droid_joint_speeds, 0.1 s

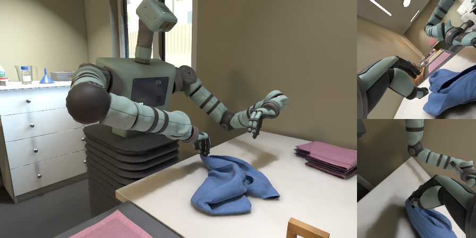R joints 90 52 -93 124 -137 20 -156, 386 39 42, 2 31 -95, 8 95 31, 0, tips 14 35 105, 18 42 105, 3 40 107. L joints 48 31 -4 94 126 -92 -22, 545 96 144, 4 -61 -79, -9 79 -61, 34, tips 13 -16 104, 18 -63 105, 4 -63 105. Torso joints 150. Base. Camera 863 -608 366, -66 71 -23, 73 68 1

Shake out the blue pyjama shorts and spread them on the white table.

[-0.01, -0.01, 0.00, -0.01, -0.01, 0.00, 0.00, 1.00, 0.000, 0.000, 0.000, 0.000, 0.000, 0.000, 0.000, 0.000, 0.000, 0.18, -0.26, -0.04, -0.60, 0.32, -0.35, -0.39, 0.57, 0.000, 0.000, 0.000, 0.000, 0.000, 0.000, 0.000, 0.000, 0.000, 0.004, 0.000, 0.000, 0.00]
